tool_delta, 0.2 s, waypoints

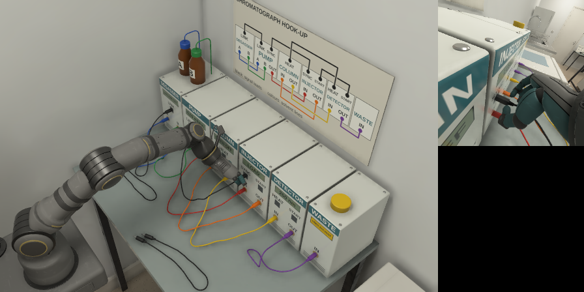R 50 1041 957, 40 88 26, 56 0 -83, 13, tips 14 20 90, 15 55 91, 5 37 56. Base. Camera 1163, -1 68 73, 100 1 0

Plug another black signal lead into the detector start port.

R498500494500499500499t500501500i500502500m500500505 B500500500
